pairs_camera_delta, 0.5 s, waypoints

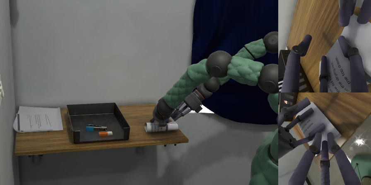R 172 121 1906, -75 66 4, 12 8 99, 15. L 95 129 1907, -10 30 95, 87 49 -6, 61. Camera 1591, 4 -95 -30

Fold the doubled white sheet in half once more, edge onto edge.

R: position x=-8 y=+39 z=+4 rotation rx=+0.0 ry=+3.5 rz=+1.2 | L: position x=-1 y=-2 z=+0
